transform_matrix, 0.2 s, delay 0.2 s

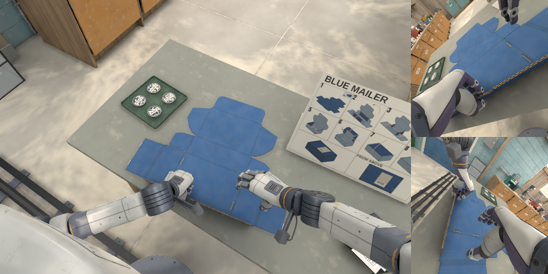R 430 -220 877, 6 24 -97, 33 91 25, 79, tips 15 -1 124, 21 90 125, 4 95 125, -12 95 122, -28 97 106. L 380 -21 808, -6 -1 -100, -100 0 6, 0, tips 15 -32 123, 22 -44 122, 4 -46 123, -13 -46 120, -27 -49 110. Base. Camera 138 -201 1656, 47 21 -86, 39 -92 -1
right matrix: -0.943 0.328 0.058 0.430 0.332 0.912 0.241 -0.220 0.027 0.247 -0.969 0.877; gripper: 0.079; thumb: 0.015 -0.001 0.124; index: 0.021 0.090 0.125; middle: 0.004 0.095 0.125; ring: -0.012 0.095 0.122; little: -0.028 0.097 0.106
left matrix: 0.002 -0.998 -0.056 0.380 -1.000 -0.001 -0.011 -0.021 0.011 0.056 -0.998 0.808; gripper: 0.000; thumb: 0.015 -0.032 0.123; index: 0.022 -0.044 0.122; middle: 0.004 -0.046 0.123; ring: -0.013 -0.046 0.120; little: -0.027 -0.049 0.110
base: 0.000 0.000 0.000

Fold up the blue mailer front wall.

right matrix: -0.898 0.432 0.084 0.380 0.416 0.771 0.483 -0.227 0.144 0.468 -0.872 0.887; gripper: 0.044; thumb: 0.015 0.018 0.124; index: 0.021 0.076 0.125; middle: 0.004 0.076 0.125; ring: -0.012 0.076 0.122; little: -0.028 0.080 0.109
left matrix: 0.007 -0.997 -0.072 0.378 -1.000 -0.007 -0.001 -0.020 0.001 0.072 -0.997 0.793; thumb: 0.018 -0.062 0.110; index: 0.020 -0.035 0.117; middle: 0.005 -0.043 0.121; ring: -0.012 -0.043 0.119
